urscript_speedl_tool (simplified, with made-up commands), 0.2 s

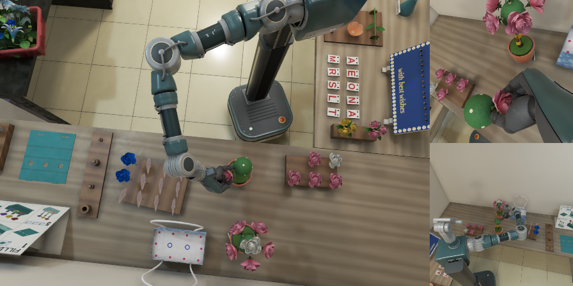R 53 978 115, 67 59 45, 17 47 -87, 10, tips 15 28 124, 15 61 125, 7 44 65, -10 42 58, -22 41 52. Base. Camera 1238, 0 97 22, 100 0 0

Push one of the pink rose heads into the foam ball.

speedl(in_tool([-0.012, -0.021, -0.003, -0.33, 0.23, 0.29]), a=5)
rq_move(254)
set_thumb([0.000, 0.000, 0.000])
set_index([0.000, 0.000, 0.000])
set_middle([0.000, 0.000, 0.000])
set_ring([0.000, 0.000, 0.000])
set_little([0.000, 0.000, 0.000])
set_base([0.000, 0.000, 0.00])
